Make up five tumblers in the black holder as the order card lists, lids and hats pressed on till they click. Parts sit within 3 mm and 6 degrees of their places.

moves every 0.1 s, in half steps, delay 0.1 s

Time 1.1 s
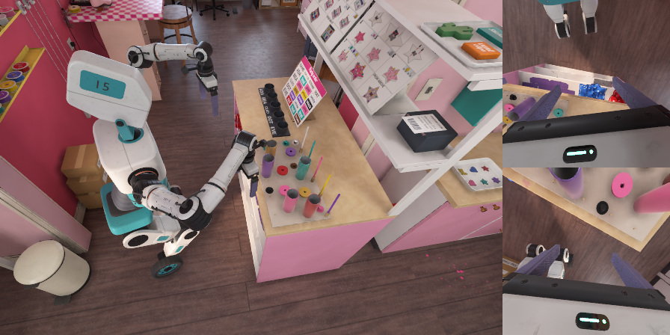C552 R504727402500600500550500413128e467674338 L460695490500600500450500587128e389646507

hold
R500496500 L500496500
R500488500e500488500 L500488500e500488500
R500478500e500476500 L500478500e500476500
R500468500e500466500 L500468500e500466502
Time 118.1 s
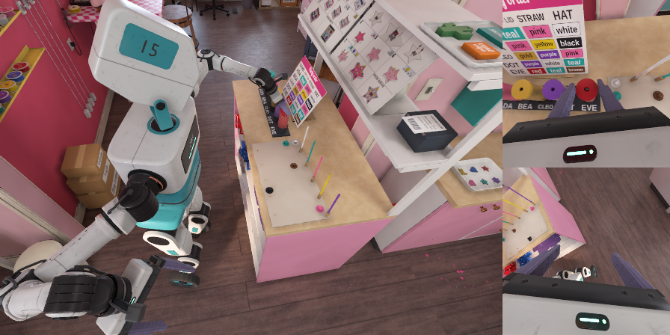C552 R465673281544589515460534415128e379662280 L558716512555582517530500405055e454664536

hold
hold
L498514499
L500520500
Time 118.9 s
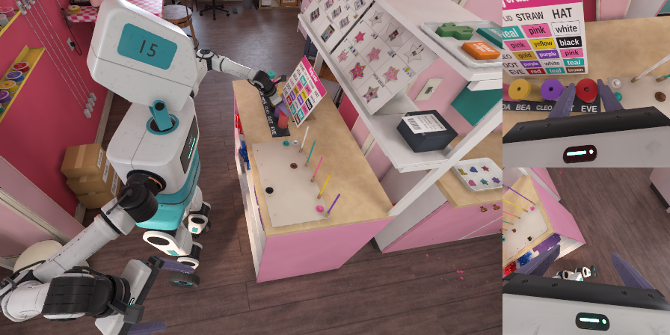C552 R464673281544589515460535415128e379662280 L558717512557580518530500405055e454664536

hold
L497516501
L497506501499500506519
L500502500
hold
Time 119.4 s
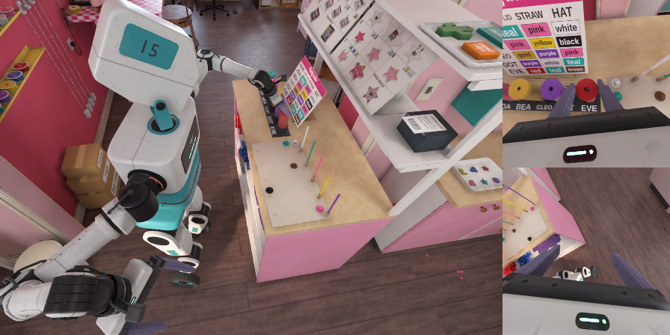C552 R465673281544589515460534415128e379662280 L558717512555581518530500405055e454664536

hold
hold
hold
L498496499
L491472492
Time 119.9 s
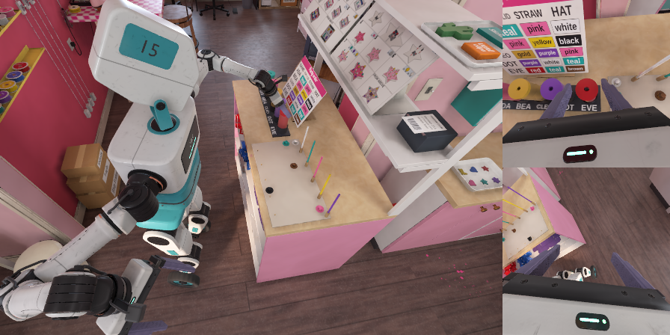C552 R465673281544589515460534415128e379662280 L557717512555582518530500405074e454664536

L485448482500500500460
L491440460500500500460
L503444439500498500460
L519462421500498500460e576506477
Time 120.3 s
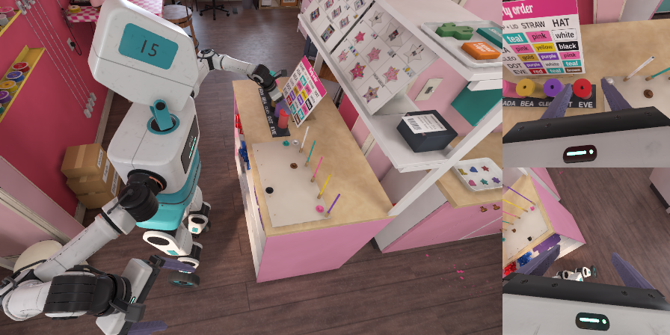C552 R465673281544589515460534415128e379662280 L555706506555582518531500405062e456663536

L531480411500498500479
L537492408500498500500
L540498408500498500500
L540496408500498500500
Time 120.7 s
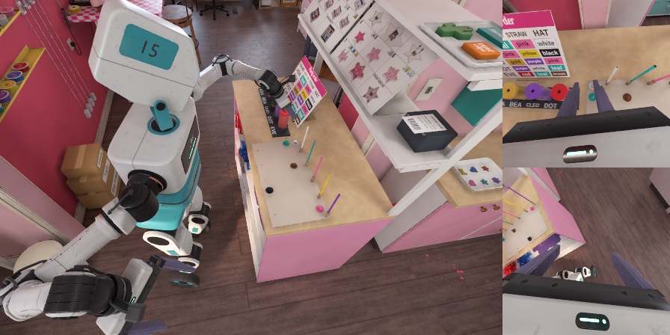C552 R465673281544589515460534415128e379662280 L563702486554582518532500405030e474665529

L539494409500498500500
L539494409
L537492408
L537492408500498500500
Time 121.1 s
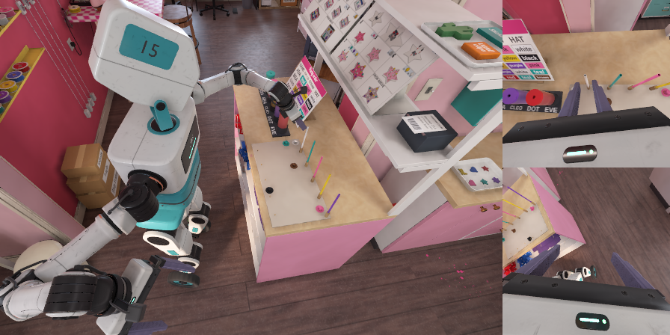C552 R465673281544589515460534415128e379662280 L572701466554582519533500406030e493667515

L539492409
L539492409
L541492410499500497500
L539494409
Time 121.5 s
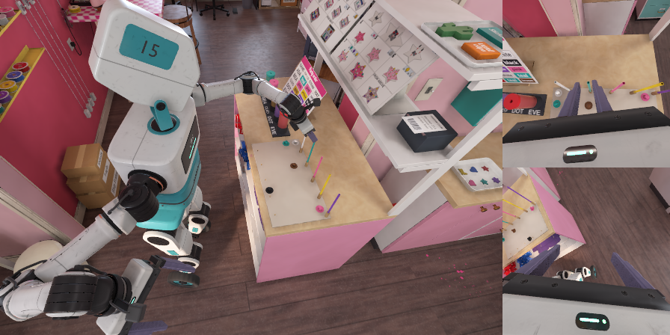C552 R465673281544589515460534415128e379662280 L580699446553582520535500406030e506666496

L540496412
L534496425498498499500
L526498443
L515498470
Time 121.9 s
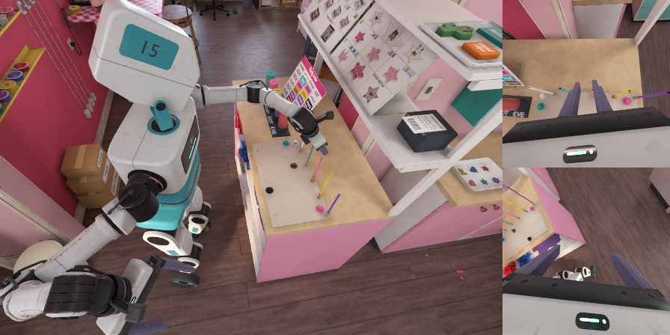C552 R465673281544589515460534415128e379662280 L588698428553582520536500407030e514663477

hold
hold
hold
L500528500
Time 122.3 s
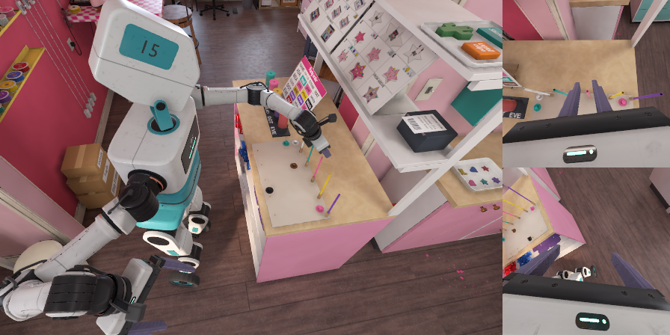C552 R465673281544589515460534415128e379662280 L590698426554582520536500407030e514663473

L500554500
L502562501
L500556500
L498542499
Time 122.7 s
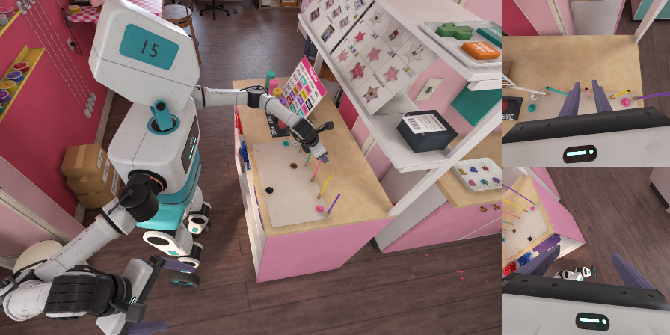C552 R465673281544589515460534415128e379662280 L590709426554582520536500407030e514667474

L500524500
L499510502
L499502502
L500500500
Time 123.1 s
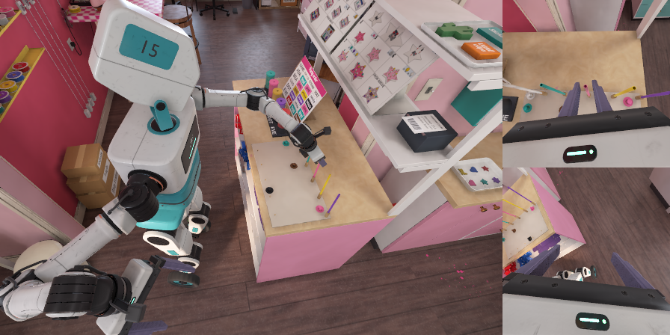C552 R465673281544589515460534415128e379662280 L590713426554582520536499407030e514671475

L500500500500500500470
hold
hold
hold
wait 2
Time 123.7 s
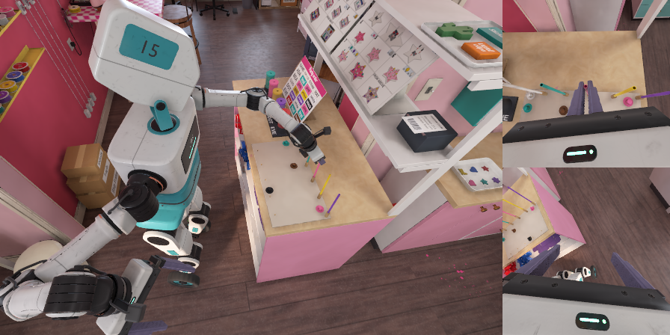C552 R465673281544589515460534415128e379662280 L590713426554582520536499407007e514671475

hold
hold
L500488500
L500472500
L501456498
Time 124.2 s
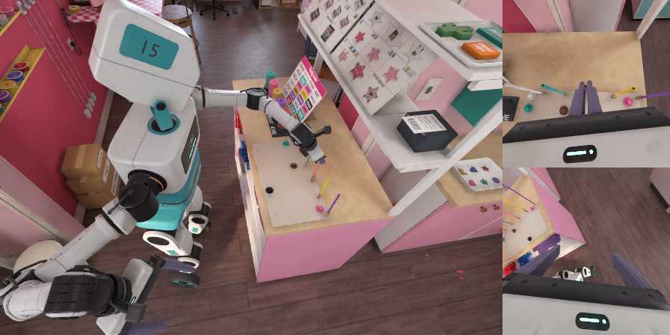C552 R465673281544589515460534415128e379662280 L590712426554582520536499407007e514670475

L499448502
L493454512
L482468527501498498500
L470472552500496500500
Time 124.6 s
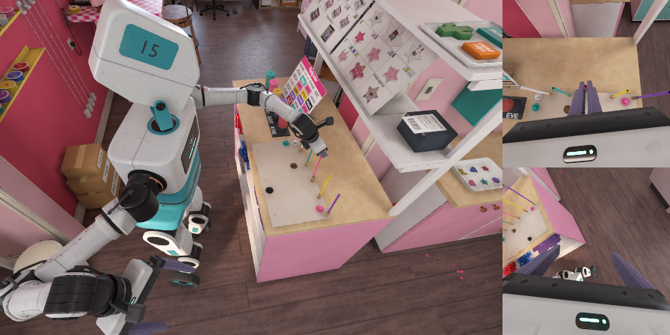C552 R465673281544589515460534415128e379662280 L588702428554582520536499407007e514665475

L460470572500496500500
L457470586502494501500
L460472592501492503500
L465474595501492503500
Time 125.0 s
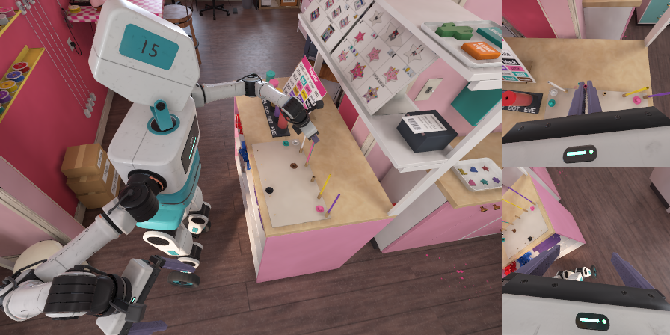C552 R465673281544589515460534415128e379662280 L580695444554581522539499408007e510664489

L471474597501490503500e463488571
L478476598499490502500e460486565
L484476599500490500500
L490476601502490501500
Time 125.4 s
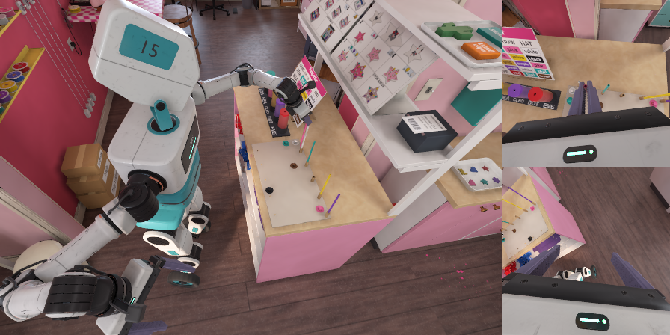C552 R465673281544589515460534415128e379663280 L574689466552582525545499411007e501662505

L493478603502490501500
L498480603500490500500
L499478601500490500500
L496478602502490501500
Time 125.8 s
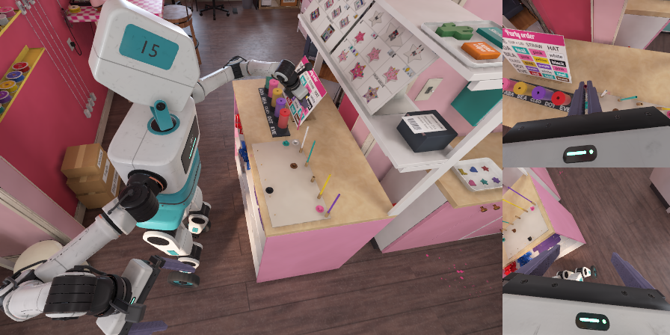C552 R465673281544589515460534415128e379663280 L572684488549582529552499414007e492661516

L496480602502488501500
L494482601501488498500
L492482602501490498500
L485482602500490500500
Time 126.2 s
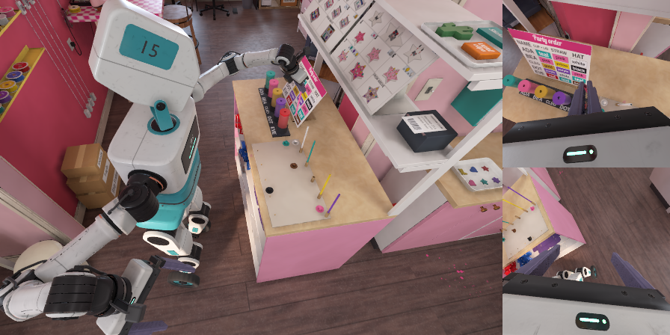C552 R465673281544589515460534415128e379663280 L571680511547582534559500419007e484659523

L480484602500490500500
L477484600501490498500
L473486598501492498500
L467488596502492501500
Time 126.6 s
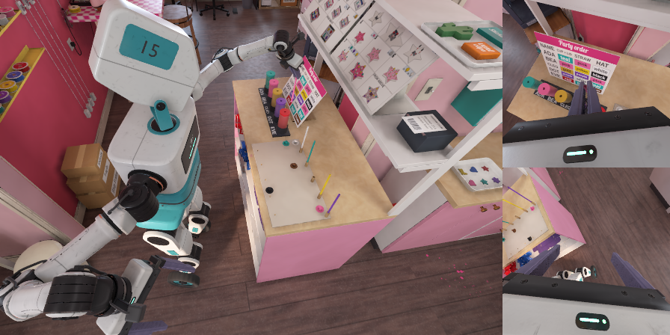C552 R465673281544589515460534415128e379663280 L566676534544582537564499423007e475659528

L464488597502490501500
L464490597501490498500
L464494597501492498500
L464496597500492500500
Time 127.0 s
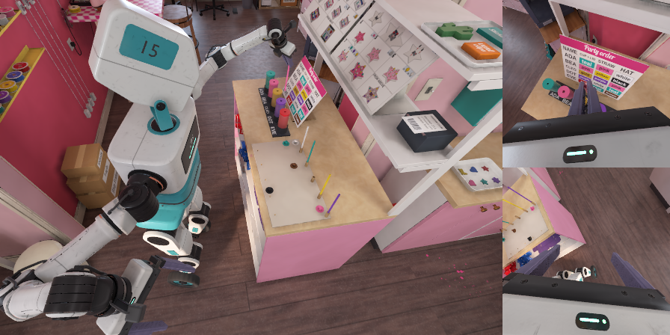C552 R465673281544589515460534415128e379663280 L558674555542582540569500428007e467659532

L466496594500490500500
L472498581502492501500
L479500564503494499500
L489500535
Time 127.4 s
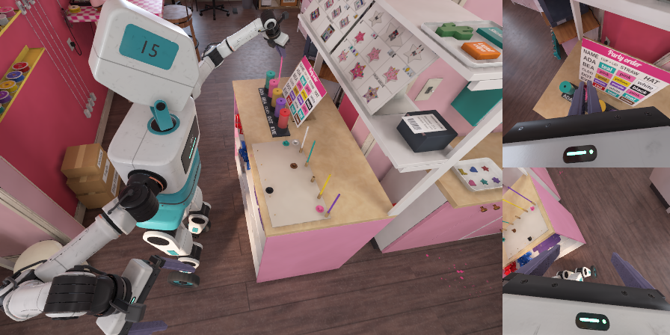C552 R465673281544589515460534415128e379663280 L551674575539582542573500432007e462658534

hold
hold
hold
L489504535
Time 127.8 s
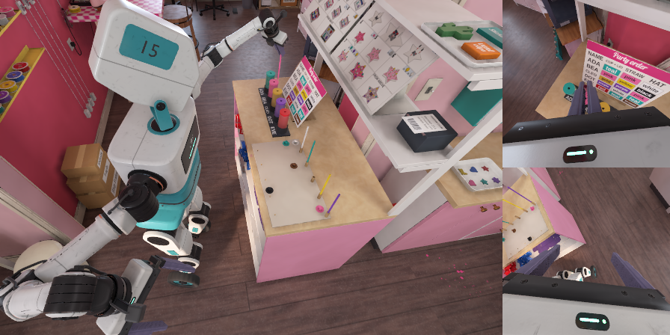C552 R465673281544589515460534415128e379663280 L550674577539581543574500433007e461659534

L477506572
L470508587
L472508583
L480508567
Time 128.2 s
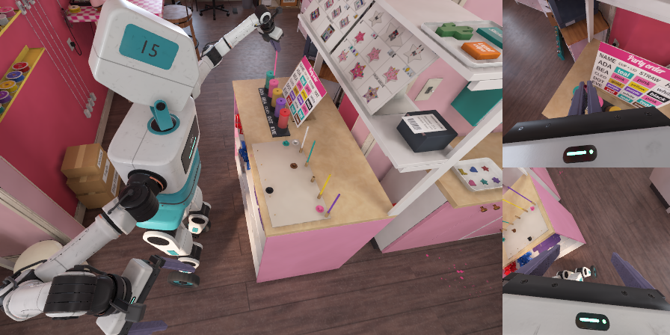C552 R465673281544589515460534415128e379663280 L544675592539582542574499433007e460658535

L486508548
L490508529
L495508516
L499514506
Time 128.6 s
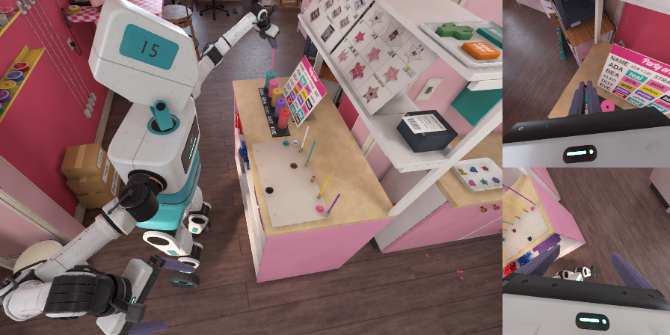C552 R465673281544589515460534415128e379663280 L541677602539582543574500433007e461658534

L500524500
L500544500
L500566500
L500582500
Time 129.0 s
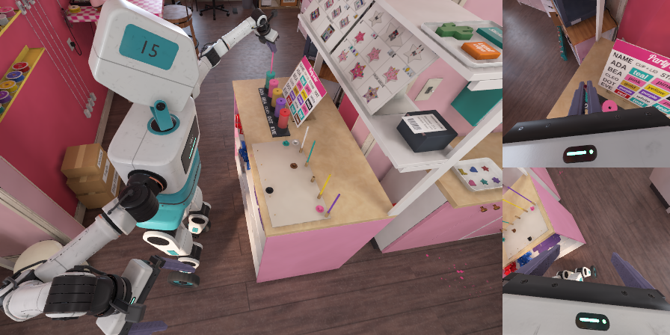C552 R465673281544589515460534415128e379663280 L541685602539581543574500433007e458659535

L500590500
L500592500
L500584500
L500562500
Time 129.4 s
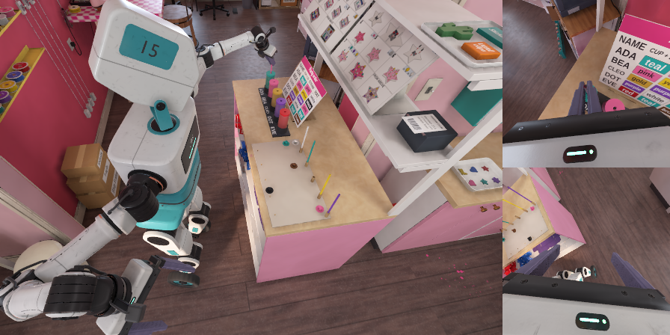C552 R465673281544589515460534415128e379663280 L541705602539581543574500433007e451661537

L498538499
L499518497499500502500
hold
L500502500
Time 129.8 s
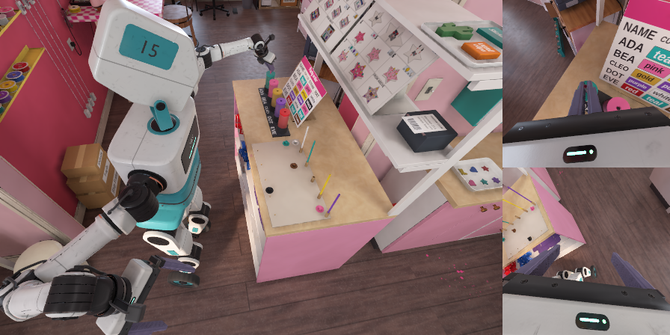C552 R465673281544589515460534415128e379662279 L541712602539582543574500433007e449662537

hold
L500502500498500499524
hold
hold
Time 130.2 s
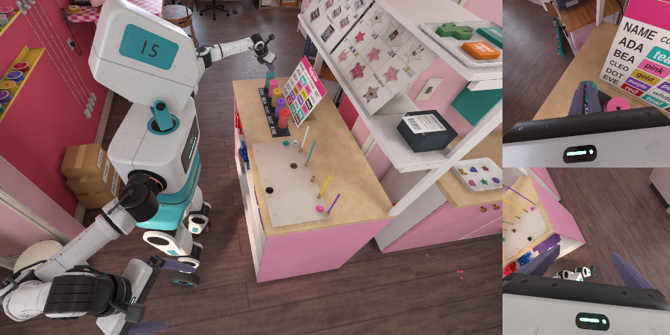C552 R465673281544589515460534415128e379663280 L541712602539581543574500433007e449662537

hold
hold
hold
L497496498
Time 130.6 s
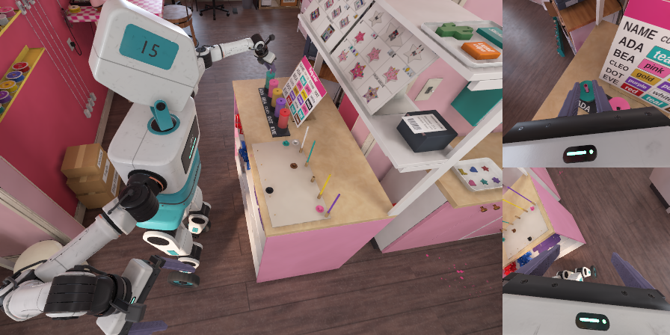C552 R465673281544589515460534415128e379663280 L541712602539582542574500433031e449662537

L488482488
L478470474500502500500
L466468450500506500500
L462474429499510502500e432486505
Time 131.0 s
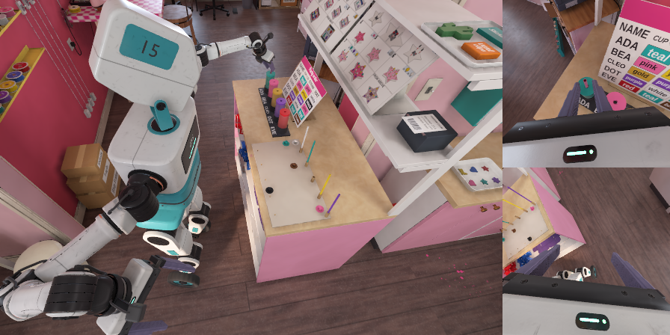C552 R465673281544589515460534415128e379663280 L538708598540581542573500432031e445660538

L484484412499516502500e449496500
L512492400500522500500e472500500
L535500400499522502500
L547500403497522501500
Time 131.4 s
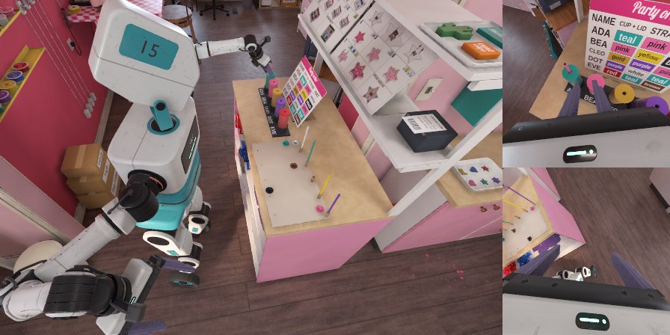C552 R465673281544589515460534415128e379662280 L537704578545581538564500423031e433658538

L551500400497522501500
L548498401500520500500
L542498400500518500500
L539498398497516501500
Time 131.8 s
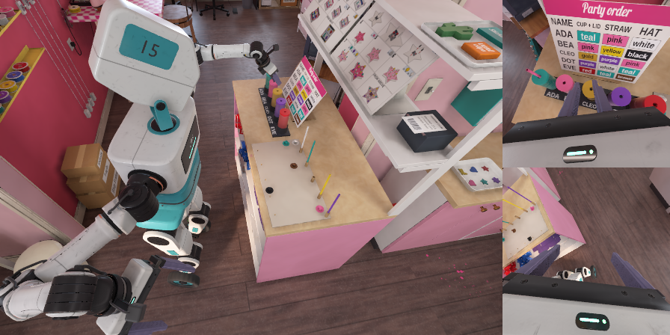C552 R465673281544589515460534415128e379662280 L548704556549582530551501414031e439659538

L534498397497514501500
L530498397500514500500
L528496396500514500500
L526496395500514500500
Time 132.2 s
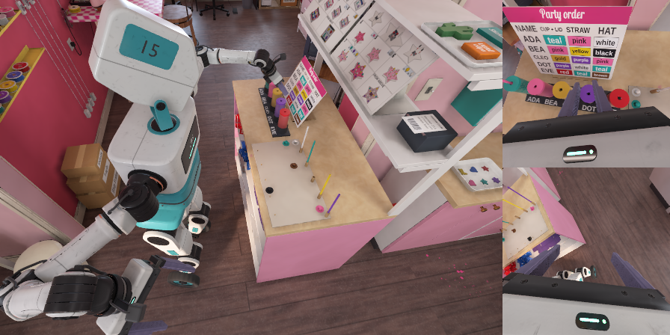C552 R465673281544589515460534415128e379662280 L555704533552582524541500409031e447661537

L524496396500514500500
L524496396498512499500
L524496396498512499500e561506482
L522496395499512502500e567500476
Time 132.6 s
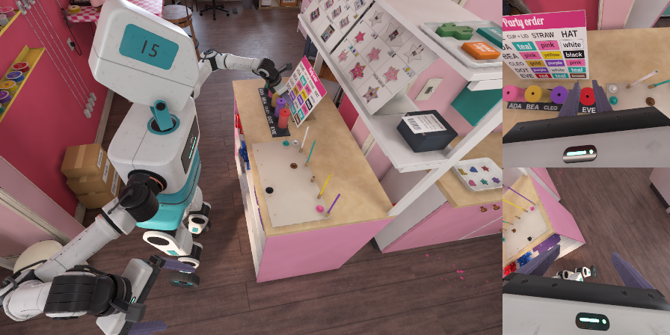C552 R465673281544589515460534415128e379662280 L561703510555582519532500405031e459663535

L524494396500510500500
L524496396500510500500
L524496396500510500500
L525496397500508500500
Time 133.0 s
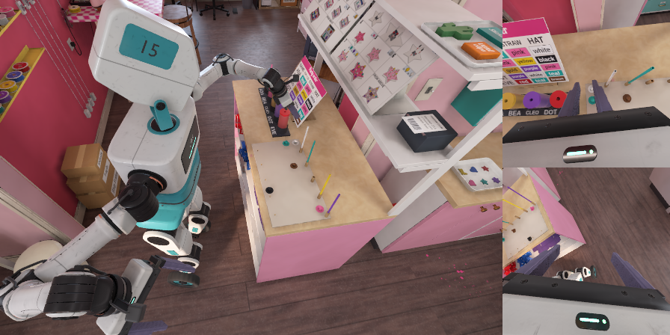C552 R465673281544589515460534415128e379662280 L566702486556582514524500403031e475664529

L525496397500508500500
L527496398498508499500
L528496396498508499500
L530494397500508500500e564490431
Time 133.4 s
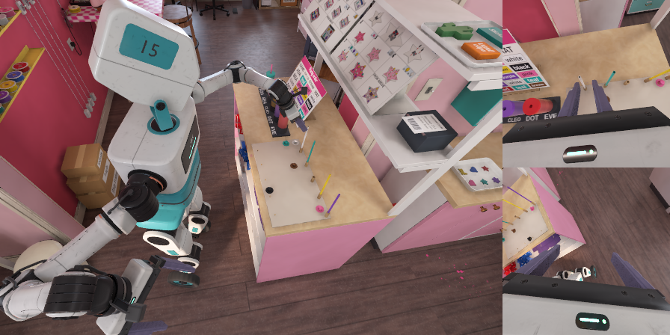C552 R465673281544589515460534415128e379662280 L572701463556582511519500402031e491666517

L531494400500506500500
L532494398500506500500
L532496398498506499500
L533496399499506497500
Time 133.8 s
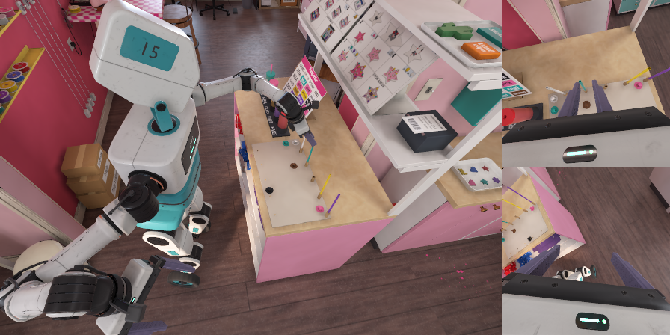C552 R465673281544589515460534415128e380663279 L580700440556582508514500401031e505664500

L535496400
L535496400500504500500
L537496401498506499500
L538494407
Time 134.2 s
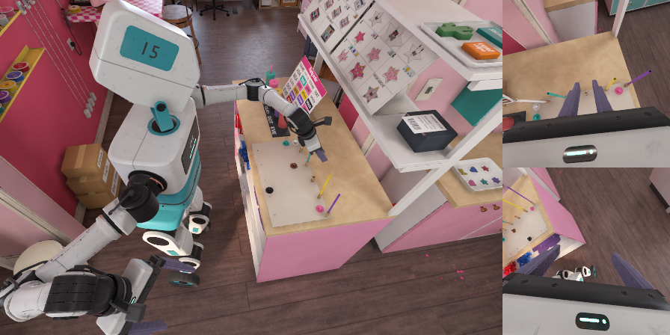C552 R465673281544589515460534415128e380663279 L588699418556582507511500401031e513662479

L535496421
L526498439501502498500
L515498467
L505498491
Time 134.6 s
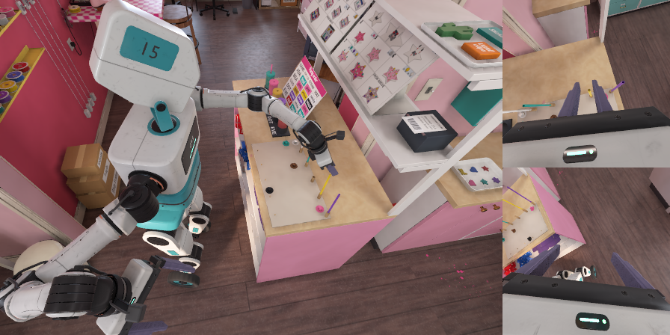C552 R465673281544589515460534415128e380663279 L594698402557582506509501400031e515659460

hold
hold
L501526498
L500554500
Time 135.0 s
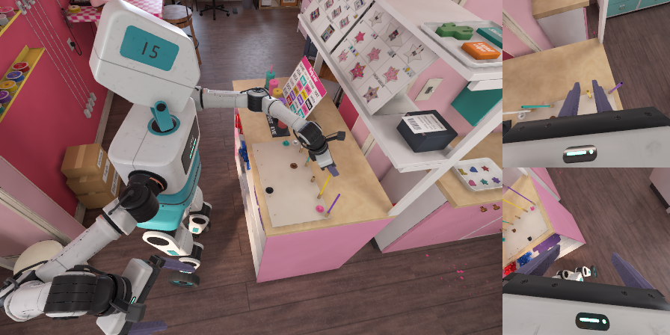C552 R465673281544589515460534415128e380663279 L595698402557582506509500400031e515659459

L500562500
L500556500
L500540500
L499524502
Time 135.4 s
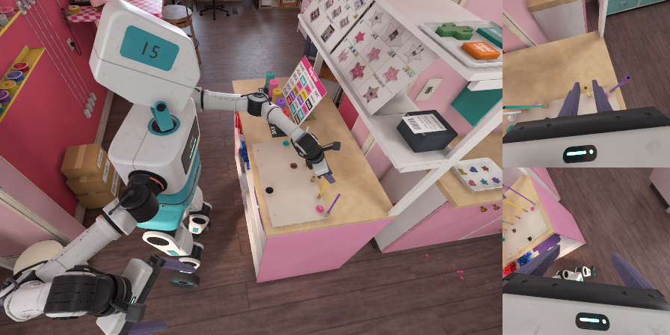C552 R465673281544589515460534415128e380663279 L595711402557582506509501400031e515666460

L499512502
hold
hold
L500500500500500500470
hold
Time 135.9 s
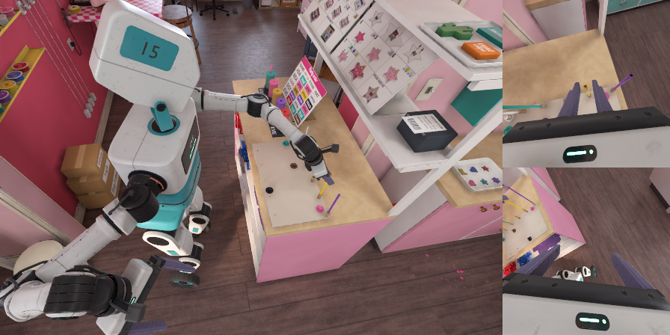C552 R465673281544589515460534415128e380663279 L594714402557582506509500400031e515667461

hold
hold
hold
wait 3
L500486500
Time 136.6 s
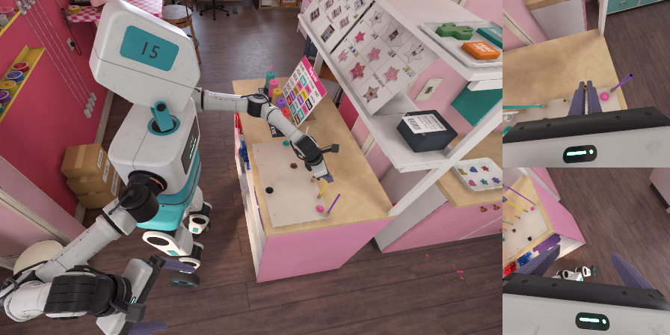C552 R465673281544589515460534415128e380663279 L594714402557582505509500400007e515667461

L500472500
L500456500
L499448502500500500500
L494456515
